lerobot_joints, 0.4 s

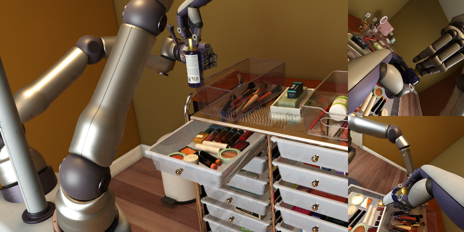R joints -19 34 43 14 94 -63, 516 -117 266, -1 -1 -100, 11 99 -1, 16, tips 24 33 137, 24 70 139, 6 62 137, -13 59 134. L joints -10 62 65 -112 -86 149, 518 -115 210, -83 -56 -1, -56 83 0, 40, tips 16 -21 137, 25 -77 138, 5 -78 139, -14 -77 133. Camera -350 -949 550, 61 68 -39, 70 -70 -14
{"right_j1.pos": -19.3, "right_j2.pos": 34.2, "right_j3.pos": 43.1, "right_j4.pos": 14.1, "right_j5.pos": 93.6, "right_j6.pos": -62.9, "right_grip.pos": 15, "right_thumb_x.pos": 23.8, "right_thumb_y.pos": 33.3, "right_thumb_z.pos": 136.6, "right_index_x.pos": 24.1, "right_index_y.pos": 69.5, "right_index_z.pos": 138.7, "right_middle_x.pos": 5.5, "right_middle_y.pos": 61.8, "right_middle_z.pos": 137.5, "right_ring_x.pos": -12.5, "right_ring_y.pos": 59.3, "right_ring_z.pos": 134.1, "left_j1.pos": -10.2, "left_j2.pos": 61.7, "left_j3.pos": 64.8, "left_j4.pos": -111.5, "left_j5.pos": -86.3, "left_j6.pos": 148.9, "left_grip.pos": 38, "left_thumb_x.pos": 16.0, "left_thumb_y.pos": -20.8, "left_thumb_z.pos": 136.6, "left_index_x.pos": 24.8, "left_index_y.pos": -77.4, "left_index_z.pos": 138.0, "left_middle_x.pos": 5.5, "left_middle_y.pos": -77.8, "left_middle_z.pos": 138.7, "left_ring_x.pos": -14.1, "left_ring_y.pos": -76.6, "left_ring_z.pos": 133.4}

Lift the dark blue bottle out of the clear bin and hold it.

{"right_j1.pos": -19.3, "right_j2.pos": 34.2, "right_j3.pos": 42.8, "right_j4.pos": 14.2, "right_j5.pos": 93.8, "right_j6.pos": -63.1, "right_grip.pos": 0, "right_thumb_x.pos": 27.3, "right_thumb_y.pos": 78.6, "right_thumb_z.pos": 113.4, "right_index_x.pos": 21.1, "right_index_y.pos": 30.5, "right_index_z.pos": 118.7, "right_middle_x.pos": 5.5, "right_middle_y.pos": 51.8, "right_middle_z.pos": 131.5, "right_ring_x.pos": -12.7, "right_ring_y.pos": 59.2, "right_ring_z.pos": 134.1, "left_j1.pos": -10.2, "left_j2.pos": 61.6, "left_j3.pos": 65.2, "left_j4.pos": -110.9, "left_j5.pos": -86.1, "left_j6.pos": 148.8, "left_grip.pos": 24, "left_thumb_x.pos": 19.7, "left_thumb_y.pos": -75.1, "left_thumb_z.pos": 111.8, "left_index_x.pos": 22.9, "left_index_y.pos": -46.8, "left_index_z.pos": 127.0, "left_middle_x.pos": 5.5, "left_middle_y.pos": -58.4, "left_middle_z.pos": 130.7, "left_ring_x.pos": -14.1, "left_ring_y.pos": -69.5, "left_ring_z.pos": 131.5}
